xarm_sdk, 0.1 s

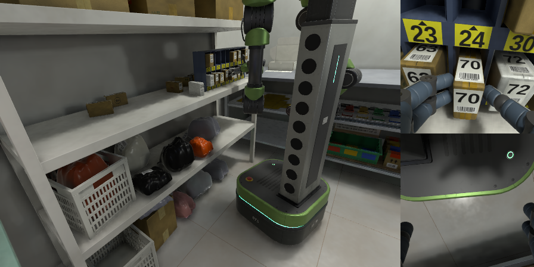R 32 -219 445, 0 0 -100, 100 0 0, 126, tips 0 -75 146, 12 74 147, -12 74 147. L 479 -28 903, 91 24 -34, 26 -97 0, 33, tips 0 26 145, 12 -24 146, -12 -25 147. Base. Camera -560 1020 1114, 74 -53 -41, -60 -80 -6
right.set_servo_cartesian([31.6, -219.0, 445.3, -180.0, 0.0, 89.9])
right.set_gripper_position(850)
right.move_thumb(0.0, -74.8, 145.6)
right.move_index(11.5, 73.6, 146.7)
right.move_middle(-11.5, 73.6, 146.7)
left.set_servo_cartesian([479.1, -28.2, 902.6, -179.3, -69.9, 14.3])
left.set_gripper_position(223)
left.move_thumb(0.0, 25.7, 145.0)
left.move_index(11.5, -24.1, 146.3)
left.move_middle(-11.5, -24.8, 146.7)
base.move(0.0, 0.0, 0.0)

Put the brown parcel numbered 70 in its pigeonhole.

right.set_servo_cartesian([31.6, -218.9, 445.4, -180.0, 0.0, 89.9])
left.set_servo_cartesian([478.8, -28.2, 902.7, -179.4, -69.9, 14.4])
left.set_gripper_position(234)
left.move_thumb(0.0, 25.6, 144.1)
left.move_index(11.5, -25.6, 146.3)
left.move_middle(-11.5, -24.6, 146.7)
base.move(0.0, 0.1, 0.0)
